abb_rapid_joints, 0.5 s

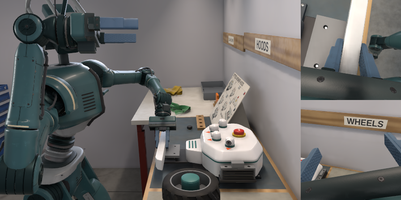R joints 42 68 34 122 -98 84 2, 374 -398 545, 97 22 -7, 23 -94 25, 110. L joints 81 51 -99 120 -83 41 -30, 373 46 88, 0 -67 -74, -100 -1 1, 28. Torso joints 424. Base. Camera 500 -1030 550, -14 96 -24, 99 13 -7
T_ROB_R: MoveAbsJ [42.0,67.8,33.5,122.1,-98.0,84.2,2.0], vmax, fine, tool0;
T_ROB_R: g_MoveTo 110.0;
T_ROB_L: MoveAbsJ [80.8,50.8,-98.7,119.8,-83.0,40.6,-29.5], vmax, fine, tool0;
T_ROB_L: g_MoveTo 27.5;
Set_torso [424.3];
Set_base [0.0,0.0,0.0];

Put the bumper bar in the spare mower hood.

T_ROB_R: MoveAbsJ [42.0,67.9,33.3,122.1,-98.1,84.1,2.0], vmax, fine, tool0;
T_ROB_L: MoveAbsJ [78.8,50.4,-99.5,118.5,-84.1,39.2,-30.9], vmax, fine, tool0;
T_ROB_L: g_MoveTo 0.3;
Set_base [0.2,-0.2,0.0];
